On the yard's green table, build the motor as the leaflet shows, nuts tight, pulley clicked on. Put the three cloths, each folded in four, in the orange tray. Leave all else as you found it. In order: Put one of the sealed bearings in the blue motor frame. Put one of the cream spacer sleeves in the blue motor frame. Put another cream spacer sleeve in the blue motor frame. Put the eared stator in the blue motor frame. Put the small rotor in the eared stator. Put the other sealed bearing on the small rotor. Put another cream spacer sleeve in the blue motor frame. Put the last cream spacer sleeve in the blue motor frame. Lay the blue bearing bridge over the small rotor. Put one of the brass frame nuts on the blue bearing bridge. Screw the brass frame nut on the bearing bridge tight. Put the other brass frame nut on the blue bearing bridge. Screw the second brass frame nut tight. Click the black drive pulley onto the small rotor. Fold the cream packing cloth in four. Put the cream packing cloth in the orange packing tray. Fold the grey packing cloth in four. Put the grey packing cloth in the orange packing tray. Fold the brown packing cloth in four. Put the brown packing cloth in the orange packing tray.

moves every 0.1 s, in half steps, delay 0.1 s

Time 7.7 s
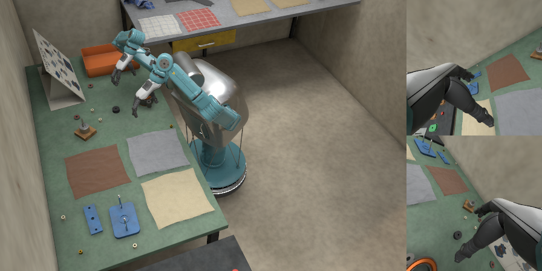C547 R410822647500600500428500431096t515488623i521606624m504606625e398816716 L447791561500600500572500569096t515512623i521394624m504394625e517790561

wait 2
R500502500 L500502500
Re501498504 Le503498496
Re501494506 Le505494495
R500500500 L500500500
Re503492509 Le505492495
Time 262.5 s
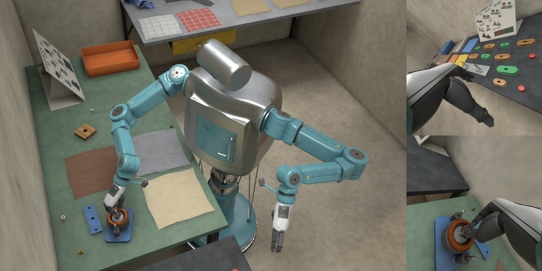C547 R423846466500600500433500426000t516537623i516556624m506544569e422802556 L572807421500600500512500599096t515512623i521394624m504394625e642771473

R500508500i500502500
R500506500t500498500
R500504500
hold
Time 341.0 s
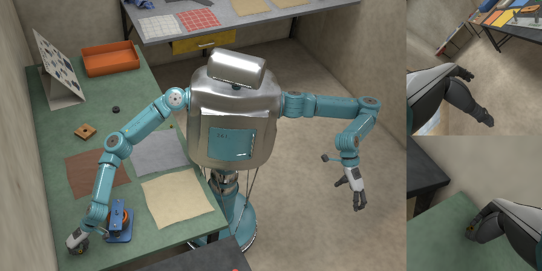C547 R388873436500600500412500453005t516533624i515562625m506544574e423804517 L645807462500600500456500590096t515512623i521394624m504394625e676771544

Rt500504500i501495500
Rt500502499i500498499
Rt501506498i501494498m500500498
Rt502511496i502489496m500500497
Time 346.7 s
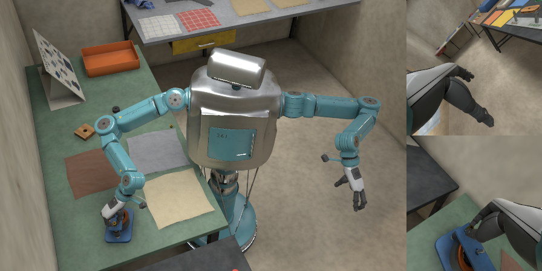C547 R423846452501600500412500453001t517536624i516559625m506545562e412794530 L645807462500600500456500590096t515512623i521394624m504394625e676771544

hold
R500502500
hold
R500502500
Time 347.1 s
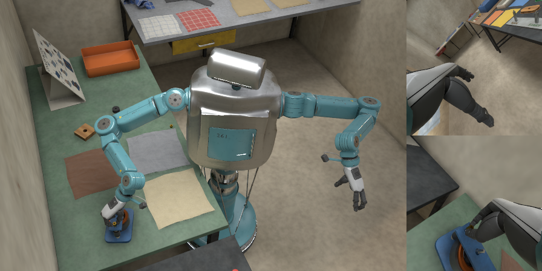C547 R423846452501600500412500453001t517536624i516559625m506545562e412794530 L645807462500600500456500590096t515512623i521394624m504394625e676771544

R500502500
R500504500500508500500
R500504500500522500500
R500502500500538500500
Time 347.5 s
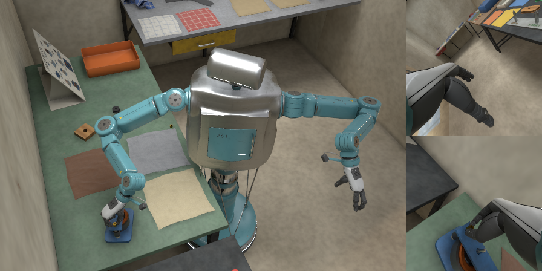C547 R423847452501600500410501457001t517536624i516559625m506545562e412795529 L645807462500600500456500590096t515512623i521394624m504394625e676771544

R502502498500548500500
R502502498500556500500
R500502500500562500500
R502504498500566500500t500512496
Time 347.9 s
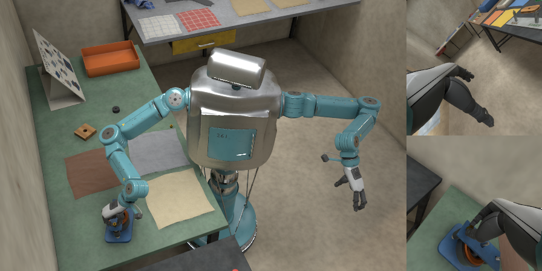C547 R423847452501600499400501499001t517536624i516559625m506545562e419801520 L645807462500600500456500590096t515512623i521394624m504394625e676771544

R502504498502566500500
R502500498502562500500
R500500500500554500500
R500502502500540500500
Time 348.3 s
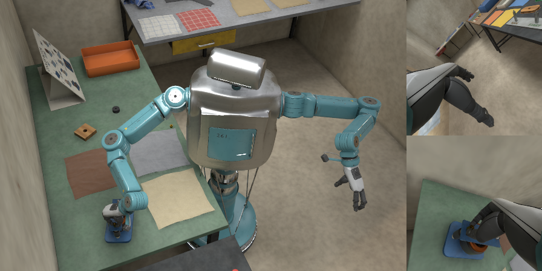C547 R423847452500600500408500538001t515537624i516560625m506545562e422796511 L645807462500600500456500590096t515512623i521394624m504394625e676771544

R500502502500524500500
R500502500500512500500
hold
hold
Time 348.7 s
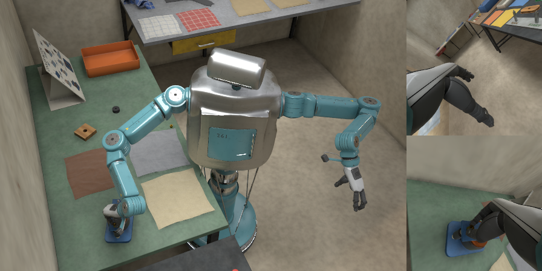C547 R423847452500600500415500553001t515537624i516560625m506545562e424792507 L645807462500600500456500590096t515512623i521394624m504394625e676771544

Rt501509497i501491497m500500501e496486499
Rt500499499i500501499m500500502
Rt499495500i500505500
R500500500t497496500i503504500m500500503
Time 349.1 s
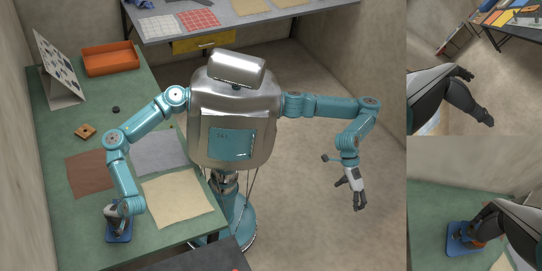C547 R423848452500600500415500553004t515535623i516562625m506545564e423790507 L645807462500600500456500590096t515512623i521394624m504394625e676771544

Rt493499500i507501500
Rt490503500i510497500m500500502
Rt490506500i509495500m500500502
Rt496507500i504494500
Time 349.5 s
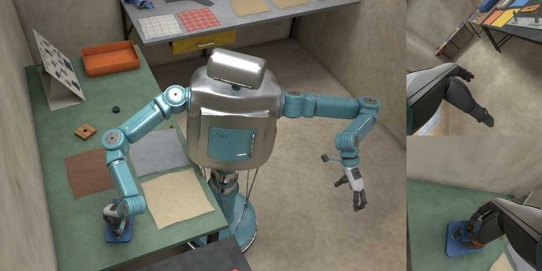C547 R423847452500600500415500553003t505535624i526561625m506545567e423790507 L645807462500600500456500590096t515512623i521394624m504394625e676771544

Rt503509500i499492499
Rt508510499i495489498
Rt510507499i495492498m500500501
hold
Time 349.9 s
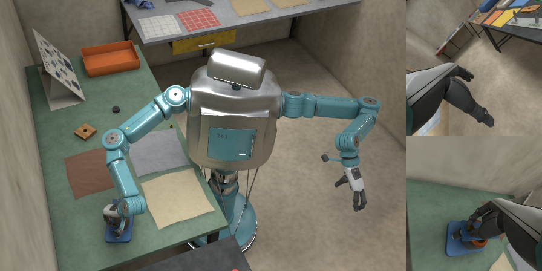C547 R423847452500600500415500553000t506541624i525555625m506545568e423790507 L645807462500600500456500590096t515512623i521394624m504394625e676771544

hold
Rt509507498i497493497
Rt509508497i496493497
Rt509508496i495493496
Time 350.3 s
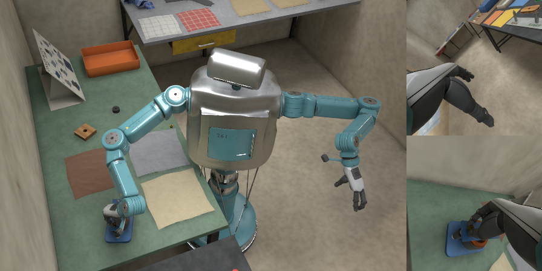C547 R423847452500600500415500553000t509539625i523557626m506545568e423790507 L645807462500600500456500590096t515512623i521394624m504394625e676771544

Rt509509496
Rt509510496i497491496
Ri499490497m500500501
Rt504500500i498500500
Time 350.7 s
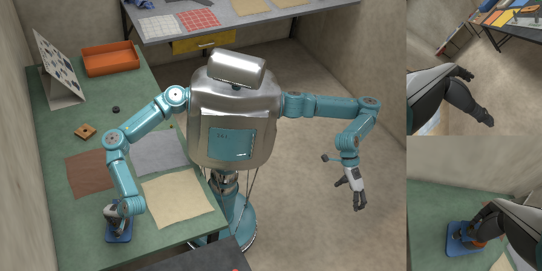C547 R423847452500600500415500553001t514536624i517560625m506545568e423790507 L645807462500600500456500590096t515512623i521394624m504394625e676771544

Rt503498500i499502500
Rt503496500i499504500
Rt500497500
Rt494498500i504502500
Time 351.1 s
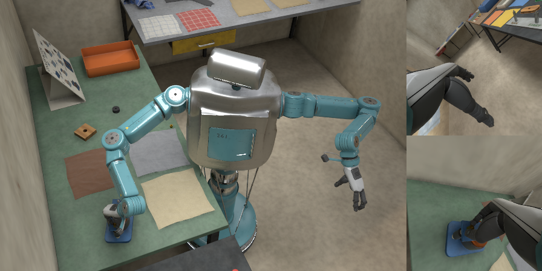C547 R423847452500600500415500553005t518533624i516563625m506545569e423790507 L645807462500600500456500590096t515512623i521394624m504394625e676771544

Rt489502500i510498500
Rt487505500i511495500
Rt492507500i508494500
Rt499508499i501493499
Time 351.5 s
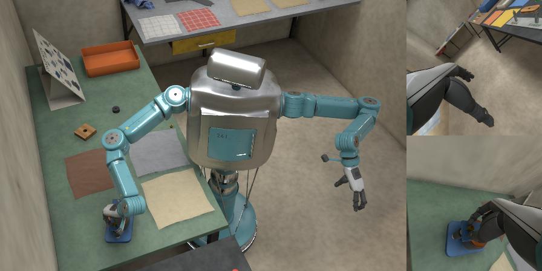C547 R423847452500600500415500553003t505535624i526561626m506545569e423790507 L645807462500600500456500590096t515512623i521394624m504394625e676771544

Rt506510499i496491498
Rt509510498i495490497
Rt509506499i496494498
hold
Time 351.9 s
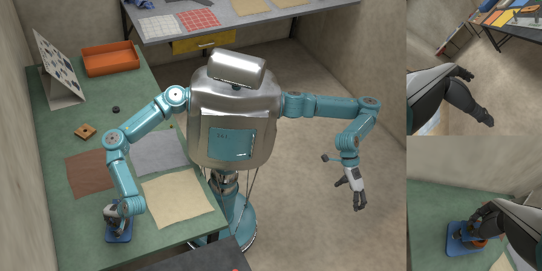C547 R423847452500600500415500553000t507541624i524556625m506545569e423790507 L645807462500600500456500590096t515512623i521394624m504394625e676771544

Rt509506498i497494497
Rt509507497i496493497
Rt509508497
Rt509509497i496492497
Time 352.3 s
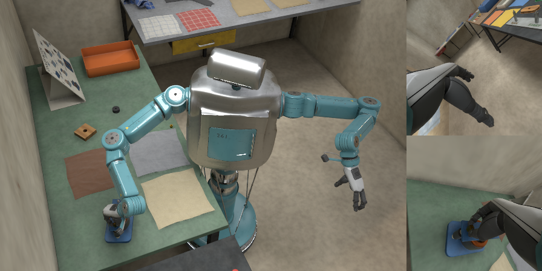C547 R423847452500600500415500553000t509538624i521558625m506545569e423790507 L645807462500600500456500590096t515512623i521394624m504394625e676771544

Rt509510497i497491497
Rt508511496
Rt507511496i499490497
Rt504499499i498501500
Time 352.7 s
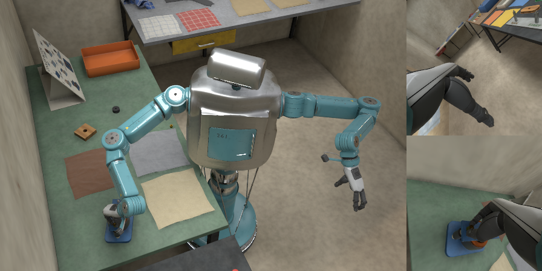C547 R423847452500600500415500553001t514536625i517560626m506545569e423790507 L645807462500600500456500590096t515512623i521394624m504394625e676771544

Rt503496500i498504500
Ri499504499
Rt497497500i503503500
Rt491500500i508500500
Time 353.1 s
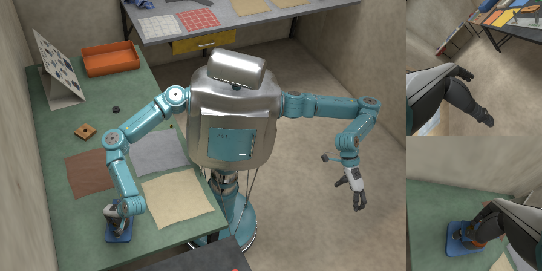C547 R423847452500600500415500553006t517533624i515563625m506545569e423790507 L645807462500600500456500590096t515512623i521394624m504394625e676771544

Rt487504500i511497500
Rt489506500i510495500
Rt496508499i504493499
Rt504509498i498491498
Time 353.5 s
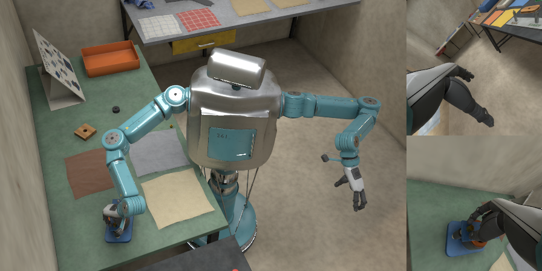C547 R423847452500600500415500553001t504536625i527560626m506545569e423790507 L645807462500600500456500590096t515512623i521394624m504394625e676771544

Rt509511498i495489497
Rt509506499i495493498
hold
Rt509506499
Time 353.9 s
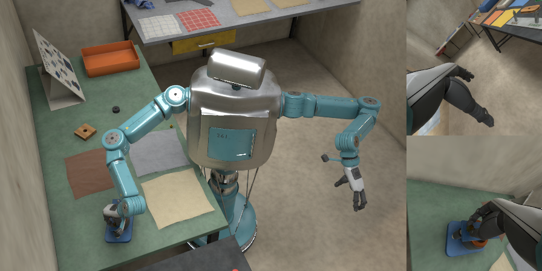C547 R423847452500600500415500553000t507540624i524556625m506545569e423790507 L645807462500600500456500590096t515512623i521394624m504394625e676771544

R500502500t509507498i497494497
Rt509508497i496493497
Rt510508497i496492497
Ri496491497
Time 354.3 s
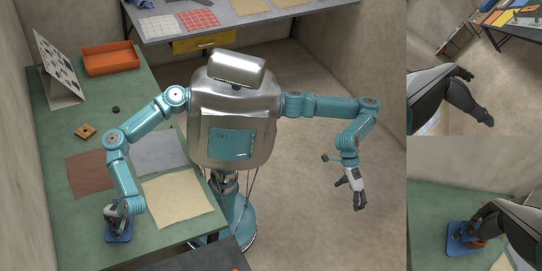C547 R423847452500600500415500553000t510538624i520559625m506545569e423790507 L645807462500600500456500590096t515512623i521394624m504394625e676771544

Rt509510497
Rt508511496
Rt504500500i498501500
Rt504497499i499503499
